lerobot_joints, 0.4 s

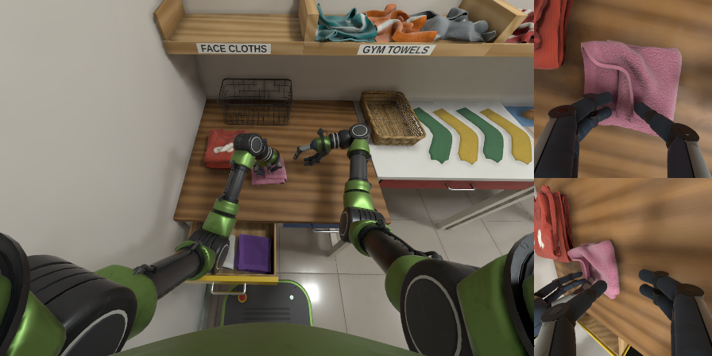R joints 12 30 69 77 -103 90, 641 -150 851, 5 58 -81, 6 -82 -58, 44, tips 0 -31 146, 12 30 146, -12 30 147. L joints -19 20 92 30 -85 115, 603 0 821, 20 5 -98, 10 -99 -3, 29, tips 0 24 145, 12 -23 146, -12 -22 146. Torso joints 547. Base. Head 0 57. Camera 104 -1 1540, 54 0 -84, 0 -100 0
{"right_j1.pos": 11.8, "right_j2.pos": 29.7, "right_j3.pos": 68.5, "right_j4.pos": 76.7, "right_j5.pos": -103.3, "right_j6.pos": 90.2, "right_grip.pos": 35, "right_thumb_x.pos": 0.0, "right_thumb_y.pos": -30.8, "right_thumb_z.pos": 145.6, "right_index_x.pos": 11.5, "right_index_y.pos": 29.6, "right_index_z.pos": 146.5, "right_middle_x.pos": -11.5, "right_middle_y.pos": 30.0, "right_middle_z.pos": 146.9, "left_j1.pos": -18.8, "left_j2.pos": 20.1, "left_j3.pos": 91.7, "left_j4.pos": 30.2, "left_j5.pos": -85.3, "left_j6.pos": 114.7, "left_grip.pos": 23, "left_thumb_x.pos": 0.0, "left_thumb_y.pos": 23.7, "left_thumb_z.pos": 145.2, "left_index_x.pos": 11.5, "left_index_y.pos": -22.9, "left_index_z.pos": 146.2, "left_middle_x.pos": -11.5, "left_middle_y.pos": -22.2, "left_middle_z.pos": 146.4, "t1.pos": 547.5, "forward.pos": 0.0, "left.pos": 0.0, "turn_left.pos": 0.0, "pan.pos": 0.0, "tilt.pos": 57.2}

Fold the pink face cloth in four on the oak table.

{"right_j1.pos": 11.8, "right_j2.pos": 29.7, "right_j3.pos": 68.5, "right_j4.pos": 76.7, "right_j5.pos": -103.3, "right_j6.pos": 90.2, "right_grip.pos": 34, "right_thumb_x.pos": 0.0, "right_thumb_y.pos": -30.7, "right_thumb_z.pos": 145.6, "right_index_x.pos": 11.5, "right_index_y.pos": 29.5, "right_index_z.pos": 146.4, "right_middle_x.pos": -11.5, "right_middle_y.pos": 30.1, "right_middle_z.pos": 146.8, "left_j1.pos": -18.8, "left_j2.pos": 20.1, "left_j3.pos": 91.7, "left_j4.pos": 30.2, "left_j5.pos": -85.3, "left_j6.pos": 114.7, "left_grip.pos": 14, "left_thumb_x.pos": 0.0, "left_thumb_y.pos": 17.5, "left_thumb_z.pos": 145.2, "left_index_x.pos": 11.5, "left_index_y.pos": -16.8, "left_index_z.pos": 146.2, "left_middle_x.pos": -11.5, "left_middle_y.pos": -14.7, "left_middle_z.pos": 146.5, "t1.pos": 547.5, "forward.pos": 0.1, "left.pos": 0.0, "turn_left.pos": 0.0, "pan.pos": 0.0, "tilt.pos": 57.2}
